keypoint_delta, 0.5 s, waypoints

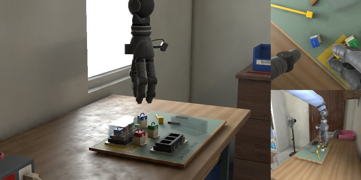R 16 282 1242, 0 100 0, 28 0 -96, 53, tips 0 -38 177, 15 37 178, -15 37 178. Camera 406, 0 21 98, 100 0 0

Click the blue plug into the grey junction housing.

R498525500512500468492501537t500514499i500487499m500488499
